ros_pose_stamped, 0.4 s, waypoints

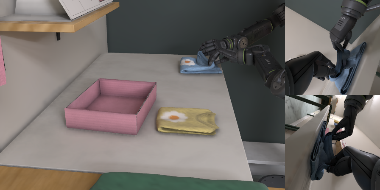R 527 -141 53, 91 22 -35, -8 93 37, 0, tips 13 32 105, 18 44 106, 5 45 107, -11 39 102, -23 40 91. L 472 -53 36, 72 4 -70, -67 31 -67, 0, tips 11 -39 105, 19 -44 106, 1 -42 106, -11 -38 102, -23 -40 92. Base. Camera 342 1315 429, 28 -89 -37, -95 -30 -1
right_pose: {position: {x: 0.5271, y: -0.1409, z: 0.0527}, orientation: {x: 0.070, y: 0.820, z: 0.180, w: 0.539}}
right_gripper: {position: 0.0000}
right_thumb: {thumb_x: 0.0133, thumb_y: 0.0321, thumb_z: 0.1052}
right_index: {index_x: 0.0181, index_y: 0.0440, index_z: 0.1061}
right_middle: {middle_x: 0.0053, middle_y: 0.0449, middle_z: 0.1068}
right_ring: {ring_x: -0.0105, ring_y: 0.0386, ring_z: 0.1023}
right_little: {little_x: -0.0232, little_y: 0.0398, little_z: 0.0912}
left_pose: {position: {x: 0.4720, y: -0.0528, z: 0.0365}, orientation: {x: -0.546, y: 0.742, z: -0.212, w: 0.327}}
left_gripper: {position: 0.0000}
left_thumb: {thumb_x: 0.0110, thumb_y: -0.0388, thumb_z: 0.1046}
left_index: {index_x: 0.0194, index_y: -0.0444, index_z: 0.1062}
left_middle: {middle_x: 0.0015, middle_y: -0.0420, middle_z: 0.1058}
left_ring: {ring_x: -0.0109, ring_y: -0.0383, ring_z: 0.1017}
left_little: {little_x: -0.0230, little_y: -0.0401, little_z: 0.0920}
base: {forward: 0.0000, left: 0.0000, turn_left: 0.000}

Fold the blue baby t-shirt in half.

right_pose: {position: {x: 0.5270, y: -0.1419, z: 0.0634}, orientation: {x: 0.071, y: 0.820, z: 0.180, w: 0.539}}
right_thumb: {thumb_x: 0.0189, thumb_y: 0.0722, thumb_z: 0.0796}
right_index: {index_x: 0.0151, index_y: 0.0195, index_z: 0.0926}
right_middle: {middle_x: 0.0043, middle_y: 0.0316, middle_z: 0.0988}
right_ring: {ring_x: -0.0105, ring_y: 0.0383, ring_z: 0.1021}
right_little: {little_x: -0.0231, little_y: 0.0403, little_z: 0.0917}
left_pose: {position: {x: 0.4764, y: -0.0523, z: 0.0492}, orientation: {x: -0.546, y: 0.742, z: -0.212, w: 0.327}}
left_thumb: {thumb_x: 0.0190, thumb_y: -0.0779, thumb_z: 0.0796}
left_index: {index_x: 0.0142, index_y: -0.0182, index_z: 0.0914}
left_middle: {middle_x: 0.0049, middle_y: -0.0298, middle_z: 0.0989}
left_ring: {ring_x: -0.0109, ring_y: -0.0382, ring_z: 0.1017}
left_little: {little_x: -0.0230, little_y: -0.0408, little_z: 0.0919}
base: {forward: 0.0001, left: 0.0001, turn_left: 0.000}
